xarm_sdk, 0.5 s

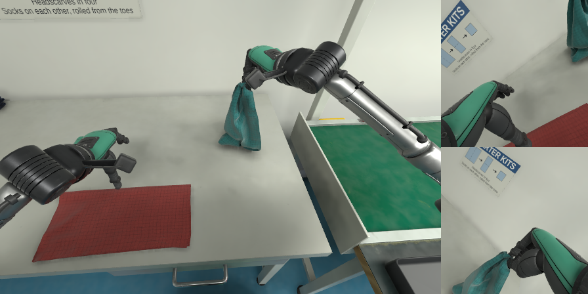R 600 -130 1054, 48 15 -87, 83 26 50, 0, tips 15 36 125, 21 50 126, 1 49 127, -13 47 121, -28 49 109. L 456 201 937, 26 0 -96, -96 -1 -26, 96, tips 15 13 123, 21 -106 124, 4 -106 125, -12 -107 122, -28 -104 103. Base. Head -6 41. Camera 127 -8 1319, 68 -7 -73, -10 -100 1
right.set_servo_cartesian([600.1, -130.0, 1053.6, 149.9, 0.0, 107.5])
right.set_gripper_position(0)
right.move_thumb(14.7, 36.3, 124.5)
right.move_index(21.3, 49.9, 125.5)
right.move_middle(1.5, 49.5, 126.5)
right.move_ring(-12.6, 46.7, 121.3)
right.move_little(-28.1, 48.6, 108.8)
left.set_servo_cartesian([456.3, 200.8, 936.6, -164.8, -0.4, -89.4])
left.set_gripper_position(850)
left.move_thumb(15.1, 12.7, 122.9)
left.move_index(20.8, -105.7, 124.2)
left.move_middle(4.0, -105.8, 125.3)
left.move_ring(-12.3, -106.8, 121.8)
left.move_little(-27.5, -103.8, 102.5)
base.move(0.0, 0.0, 0.0)
head.move(-5.7, 41.2)

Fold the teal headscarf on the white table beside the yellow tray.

right.set_servo_cartesian([595.5, -88.9, 1152.2, 140.0, -0.3, 109.7])
right.move_thumb(19.4, 69.8, 108.1)
right.move_index(18.8, 29.9, 116.2)
right.move_middle(5.3, 38.1, 120.1)
right.move_little(-28.0, 48.4, 108.7)
left.set_servo_cartesian([456.2, 200.7, 937.1, -164.8, -0.4, -89.4])
left.move_thumb(14.9, 12.1, 123.0)
left.move_index(20.9, -105.8, 124.3)
left.move_middle(4.0, -106.0, 125.3)
left.move_ring(-12.3, -107.0, 121.7)
left.move_little(-27.6, -104.8, 102.3)
base.move(-0.1, 0.1, 0.0)
head.move(-5.6, 41.4)
